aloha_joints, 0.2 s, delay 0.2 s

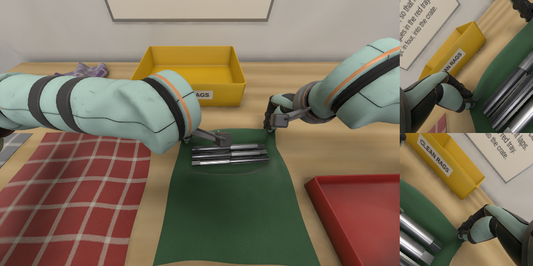R joints 112 81 -67 133 102 -100 112, 522 -169 33, 2 1 -100, 100 0 2, 0, tips 12 33 105, 18 40 105, 3 39 104. L joints 111 48 -65 125 108 -127 142, 506 31 13, 3 0 -100, -100 0 -3, 0, tips 12 -30 105, 18 -39 104, 4 -38 105. Torso joints 71. Base. Head 0 28. Camera 286 -1 296, 63 0 -77, 0 -100 0
[1.941, 0.845, -1.128, 2.190, 1.880, -2.217, 2.476, 0.00, 0.012, -0.030, 0.105, 0.018, -0.039, 0.104, 0.004, -0.038, 0.105, 1.947, 1.406, -1.173, 2.327, 1.784, -1.754, 1.957, 0.00, 0.012, 0.033, 0.105, 0.018, 0.040, 0.105, 0.003, 0.039, 0.104, 0.071, 0.000, 0.000, 0.000, 0.001, 0.487]

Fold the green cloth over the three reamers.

[1.965, 0.851, -1.126, 2.186, 1.905, -2.217, 2.476, 0.00, 0.016, -0.061, 0.090, 0.015, -0.021, 0.094, 0.005, -0.028, 0.100, 1.948, 1.407, -1.172, 2.328, 1.786, -1.755, 1.958, 0.00, 0.016, 0.063, 0.089, 0.015, 0.021, 0.094, 0.004, 0.031, 0.100, 0.071, 0.000, 0.000, 0.000, 0.001, 0.487]
